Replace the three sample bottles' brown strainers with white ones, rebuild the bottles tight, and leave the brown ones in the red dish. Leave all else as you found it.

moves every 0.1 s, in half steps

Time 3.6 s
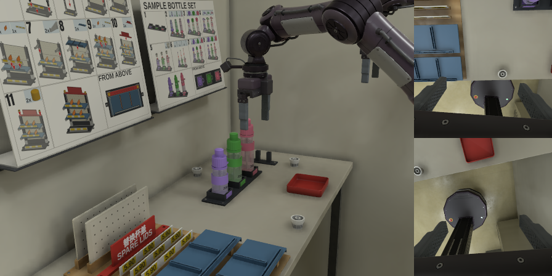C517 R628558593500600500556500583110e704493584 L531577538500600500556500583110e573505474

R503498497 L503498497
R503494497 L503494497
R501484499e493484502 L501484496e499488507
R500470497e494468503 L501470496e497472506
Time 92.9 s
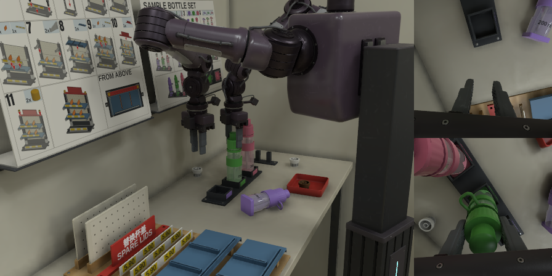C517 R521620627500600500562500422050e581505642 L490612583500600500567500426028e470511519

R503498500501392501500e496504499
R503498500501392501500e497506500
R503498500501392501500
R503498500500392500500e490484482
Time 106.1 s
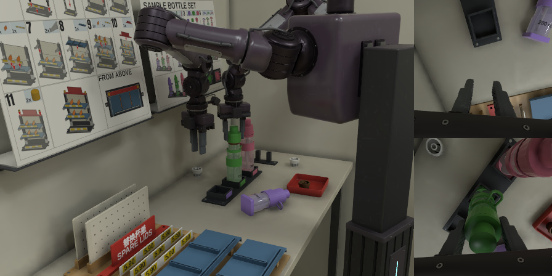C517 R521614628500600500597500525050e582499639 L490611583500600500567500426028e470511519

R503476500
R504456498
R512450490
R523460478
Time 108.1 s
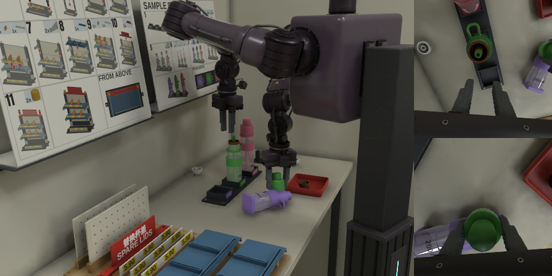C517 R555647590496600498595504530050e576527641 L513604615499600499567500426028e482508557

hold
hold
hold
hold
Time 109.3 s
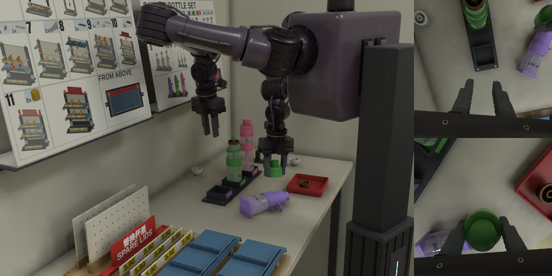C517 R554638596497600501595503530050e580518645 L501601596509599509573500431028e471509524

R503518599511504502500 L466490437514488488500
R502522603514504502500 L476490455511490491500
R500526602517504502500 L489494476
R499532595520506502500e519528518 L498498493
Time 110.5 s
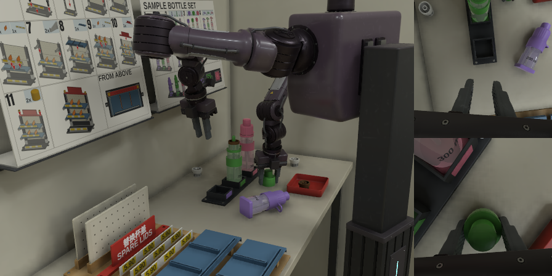C517 R553658629495597523597499524050e587533651 L495600586514597518577500437028e471515503

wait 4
R503500500500500500517
hold
hold
hold
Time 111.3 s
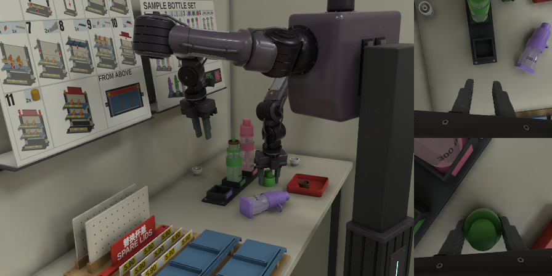C517 R553659629495597523597499524058e587533651 L495600586515597518577500437028e471515503

hold
hold
R503486500
R503464500
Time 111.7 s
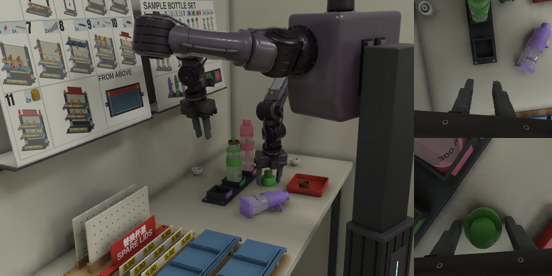C517 R553658629495597523597499524067e587533651 L495600586515597518577500437028e471515503

R503448500
R503444500
R504444493499504499500
R505444483493510499500
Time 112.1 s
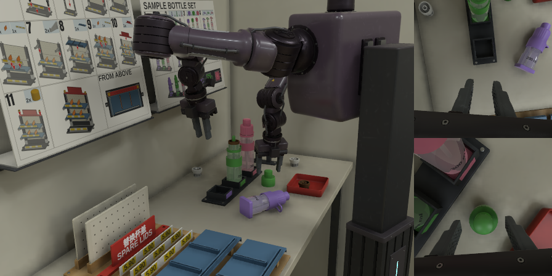C517 R553647629495597523597499524067e589524653 L495600586515597518577500437028e471515503

R508456469487518499500
R511480447483524498500
R511496439480528498500
R509502437480530498500
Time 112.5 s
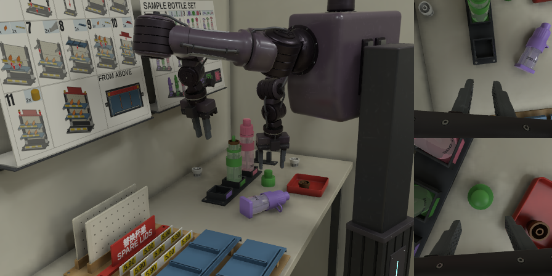C517 R554640619500599511600500506067e592523654 L495600586515597518577500437028e471515503

R508504442480530501500
R507504449479530502500
R507504455477530503500
R504504457479530505500
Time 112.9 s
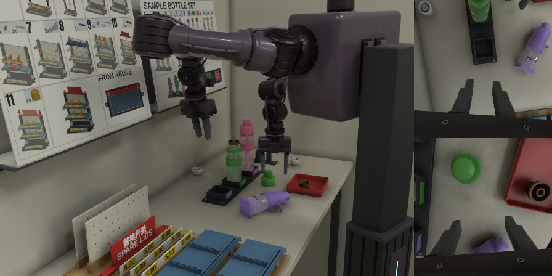C517 R555641607500600495599500483067e596529656 L495600586515597518577500437028e471515503

R505504460480530506500
R505504460480530506500
R502504460480530509500
R502504463480530509500
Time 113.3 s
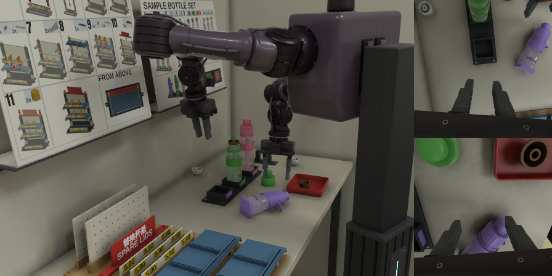C517 R555642598492598481592500461067e603535659 L495600586515597518577500437028e471515503

R502502466482530510500
R500502467482530513500
R502502469482530513500
R501502470483530512500
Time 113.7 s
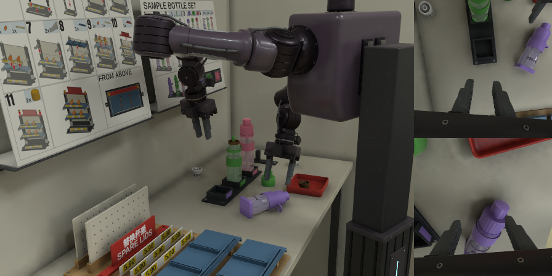C517 R555643591478593471580500440067e613542661 L495600586515597518577500437028e471515503

R499502472485530513500
R498502473485530516500
R499502475486530517500
R499502475486530517500
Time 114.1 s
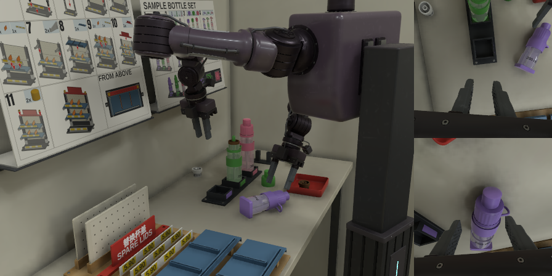C517 R554644585461586468564501423067e624549661 L495600586515597518577500437028e471515503

R499500477488526516500
R501500484490522513500
R501498490495514509500
R500498494499506504500
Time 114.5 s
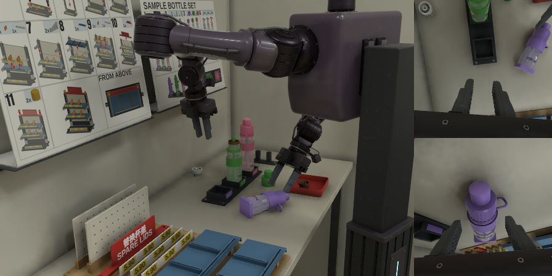C517 R554644582448580470551500414067e631555660 L495600586514597518577500437028e471515503

hold
hold
hold
hold
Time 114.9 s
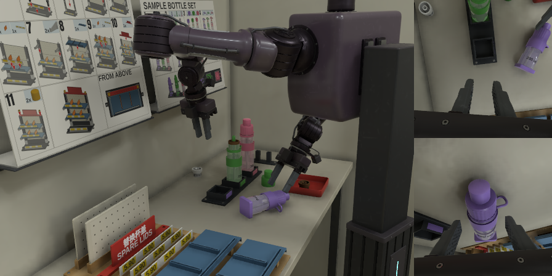C517 R554644581448580470550500413067e631555659 L495600586515597518577500437028e471515503

R503518500
R500536500e508528488
R500542500
R503540500
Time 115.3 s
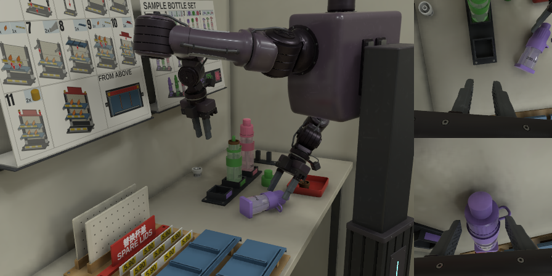C517 R554651581448580470550500414067e632560657 L495600586514597518577500437028e471515503

R503530500
R501520499
R501510499
hold
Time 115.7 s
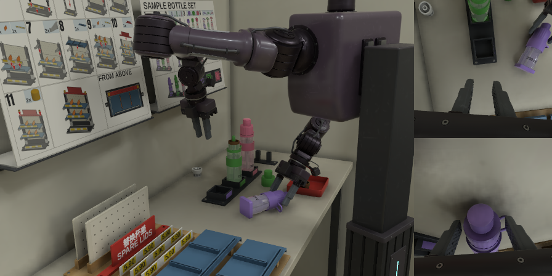C517 R554655581448580470550500414067e631563656 L495600586514597518577500437028e471515503

hold
R503498500500500500460
R503498500500500500460
R501500501500500500460
hold
R501498499
R501498499501500501460
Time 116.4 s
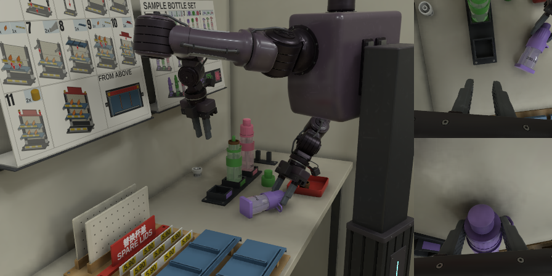C517 R554655581448580470550500414050e631562656 L495600586514597518577500437028e471515503

R501498499500500503490
R504498498499500501490
R503496500500500500490
R501482499
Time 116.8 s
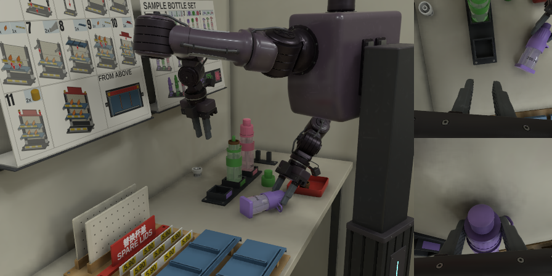C517 R554655581448580470550500414050e631562656 L495600586514597518577500437028e471515503

R501468499
R503460500
R503460500
R503474500
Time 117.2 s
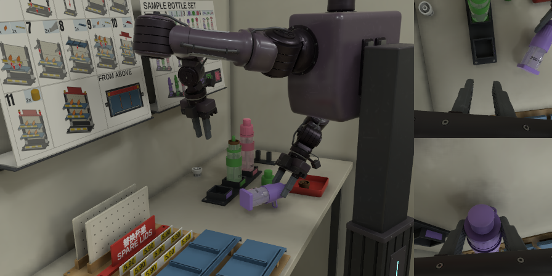C517 R554647581448580470550501414050e633559658 L495600586514597518577500437028e471515503

R501490499
hold
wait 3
R501498499499500501500
hold
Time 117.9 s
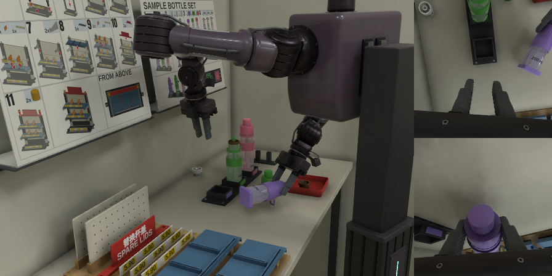C517 R553646581448580470550500414050e633559658 L495600586514597518577500437028e471515503

hold
R502494504504492496500
R499490510507482490500
R496484516510476487500
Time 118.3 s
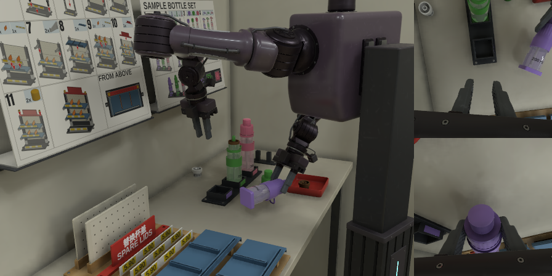C517 R553645582453582469556501417050e630556659 L495600586514597518577500437028e471515503

R496482521512474484500
R498480523514472483500
R498480523515470484500
R498480523517470485500
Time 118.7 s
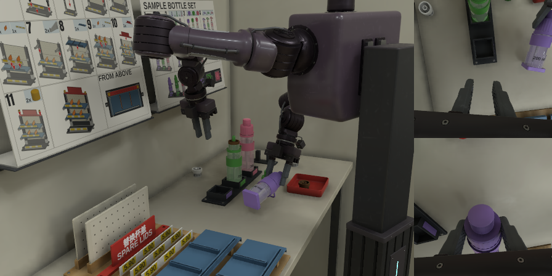C517 R552641588472591470575501433050e618548661 L495600586515597518577500437028e471515503

R496478524518472487500
R497478527517472488500
R495478526517470488500
R495478526518470490500
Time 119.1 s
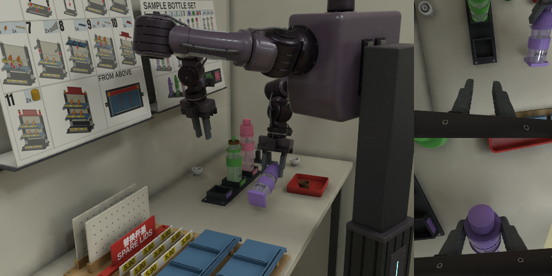C517 R551637594488597478588500452050e606540660 L495600586514597518577500437028e471515503

R495478526520470491500
R495478528521472492500
R495476528521472492500
R492476529520472494500
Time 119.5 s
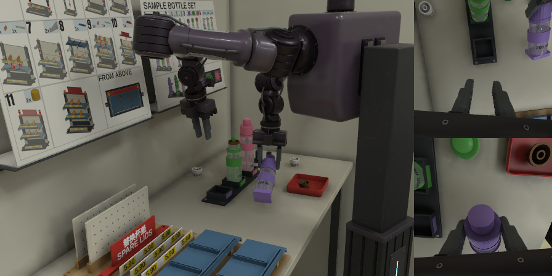C517 R549632600497600493596500473050e595532656 L495600586514597518577500437028e471515503

R491476530520470497500
R492476529521470498500
R491476530523472497500e464460474
R491474530521472498500 Le499496501
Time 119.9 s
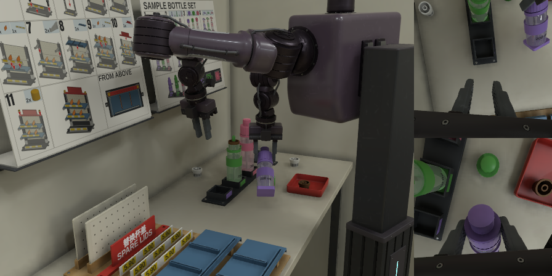C517 R546627607500600509600500495050e588524651 L495600586515597518577500437028e471515503

R491474530521470501500
R488474530523470502500 L503498500500500500500
R487474529523472502500
R478472523521472504500
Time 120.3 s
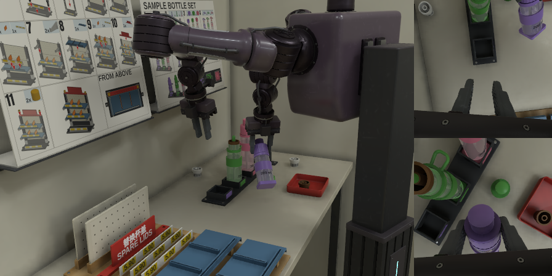C517 R543621613495597525598501518050e583516647 L495600586515597518577500437028e471514503

R472474518521470504500e472454463
R468476508520470505500e469456457
R465478500520472508500
R464480494520472508500
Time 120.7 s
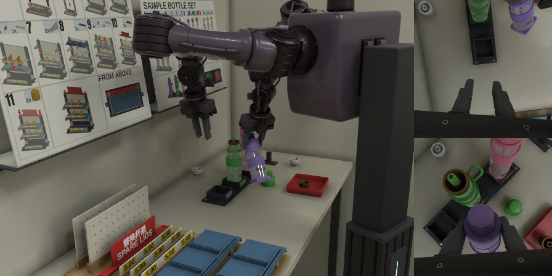C517 R535617615484591538592500539050e577508638 L495600586515597518577500437028e471514503

R462482491519470509500
R460484487519470512500
R463486484519472512500
R461486483519472512500e479504472
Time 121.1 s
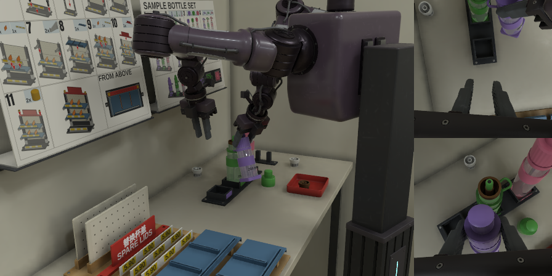C517 R526614612469584544582500557050e571506630 L495600586515597518577500437028e471514503

R460486479517470514500e484508479
R461488477516470515500
R460488479516470515500
R457490476515470517500e490516490
